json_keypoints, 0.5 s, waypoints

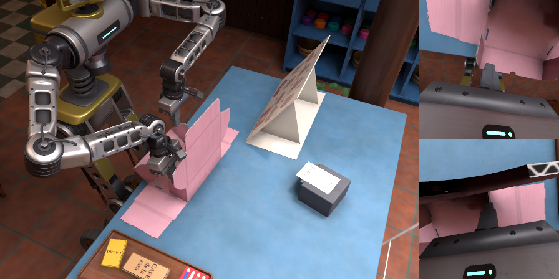R 435 -218 82, 32 -2 -95, -7 -100 0, 0. L 329 -9 112, 1 -1 -100, -11 -99 1, 0. Base. Camera 826 -891 1023, -28 66 -70, 92 40 1
{"right": {"points": [396.7, -215.8, 195.8, 435.5, -208.5, 82.1, 434.0, -228.4, 82.0]}, "left": {"points": [328.0, -7.8, 231.5, 327.6, -18.8, 111.6, 329.7, 1.1, 111.5]}, "base": [0.0, 0.0, 0.000]}

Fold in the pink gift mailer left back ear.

{"right": {"points": [401.5, -217.5, 182.3, 437.5, -210.3, 67.7, 436.0, -230.2, 67.7]}, "left": {"points": [347.1, 15.3, 213.7, 346.2, 5.0, 93.7, 347.6, 25.0, 93.7]}, "base": [-0.6, 0.0, 0.000]}
